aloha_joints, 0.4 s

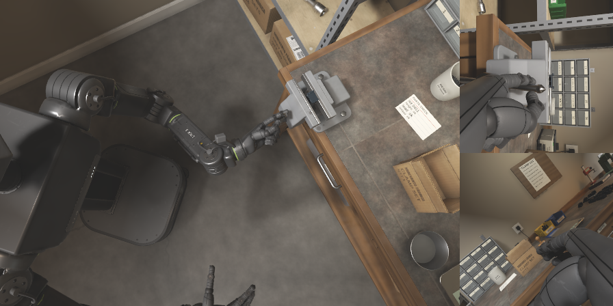R joints 21 28 -12 120 63 -42 65, 529 -80 183, 13 99 -8, 99 -13 10, 81, tips 13 -10 103, 18 89 104, 3 90 105, -11 90 102, -24 88 86. L joints 12 20 -21 115 -60 -71 -166, 556 300 126, 87 15 46, -9 -88 47, 0, tips 28 -66 80, 31 -104 95, 4 -33 54, -8 -32 50, -19 -32 46. Torso joints 655. Camera 478 67 936, -5 17 -98, 95 30 0
[0.205, 0.358, -0.365, 2.003, -1.046, -1.234, -2.890, 0.00, 0.028, -0.066, 0.080, 0.031, -0.104, 0.095, 0.004, -0.033, 0.054, -0.008, -0.032, 0.050, -0.019, -0.032, 0.046, 0.363, 0.481, -0.205, 2.093, 1.102, -0.739, 1.132, 1.00, 0.013, -0.010, 0.103, 0.018, 0.089, 0.104, 0.003, 0.090, 0.105, -0.011, 0.090, 0.102, -0.024, 0.088, 0.086, 0.655]

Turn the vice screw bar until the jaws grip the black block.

[0.257, 0.266, -0.468, 1.684, -1.218, -1.184, -2.634, 0.00, 0.028, -0.066, 0.080, 0.025, -0.088, 0.103, 0.004, -0.033, 0.054, -0.008, -0.031, 0.050, -0.018, -0.032, 0.046, 0.365, 0.480, -0.206, 2.089, 1.105, -0.738, 1.129, 1.00, 0.013, -0.010, 0.103, 0.018, 0.089, 0.104, 0.003, 0.090, 0.105, -0.011, 0.090, 0.102, -0.024, 0.088, 0.086, 0.655]
